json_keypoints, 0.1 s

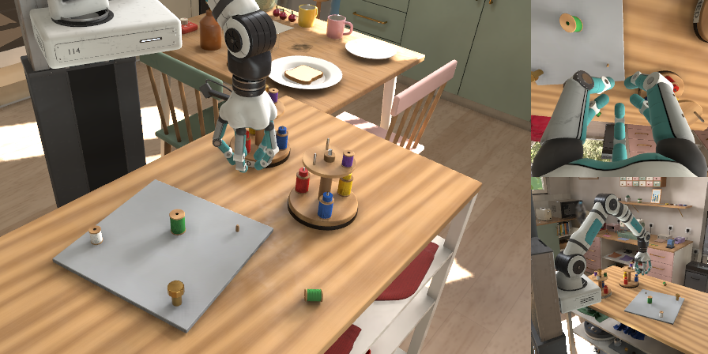R 618 169 175, 0 1 -100, 43 90 1, 36, tips 0 -26 146, 25 -8 146, 15 21 147, -15 21 146, -24 -8 146. Base. Camera 1370 -234 754, -69 41 -59, 48 88 5
{"arm": {"points": [618.4, 167.8, 294.5, 606.3, 143.5, 174.3, 630.5, 194.1, 174.7], "thumb": [0.0, -26.1, 146.1], "index": [24.7, -8.4, 146.4], "middle": [15.0, 20.9, 146.6], "ring": [-15.2, 21.3, 146.4], "little": [-24.4, -8.2, 146.2]}, "base": [0.0, 0.0, 0.000]}

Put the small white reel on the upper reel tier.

{"arm": {"points": [605.6, 117.3, 286.5, 593.1, 92.2, 166.4, 617.5, 143.2, 166.5], "thumb": [0.0, -26.2, 146.1], "index": [24.9, -8.6, 146.5], "middle": [14.9, 20.9, 146.7], "ring": [-15.3, 21.7, 146.6], "little": [-24.5, -8.3, 146.2]}, "base": [-0.1, -0.2, 0.000]}
